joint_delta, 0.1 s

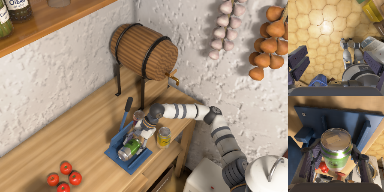R joints 139 90 73 97 -81 -73 139, 435 -462 57, 47 19 -86, -69 69 -23, 64. L joints 169 38 69 84 -45 -113 47, 344 220 288, 0 0 -100, 0 -100 0, 120. Torso joints 397. Camera 462 246 1137, -7 -69 -72, -100 8 2

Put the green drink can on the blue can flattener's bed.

R496502496502499508499498
